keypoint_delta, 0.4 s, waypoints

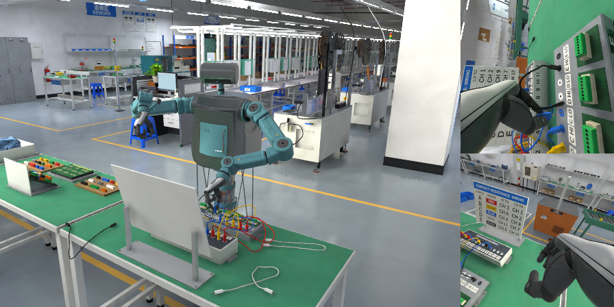R -403 449 1769, 44 89 -16, -58 14 -81, 11, tips 17 29 106, 17 66 107, 6 44 74. L -69 735 1581, 19 82 -54, 94 0 33, 0, tips 15 -36 124, 16 -56 125, 6 -45 63. Base. Camera 832, 0 28 96, 100 -1 0

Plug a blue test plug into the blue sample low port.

R500500499503499504498501497t500500500i500500500m500500500 L496509497499500499499500499t503477490i505525488m500500500 B500500500
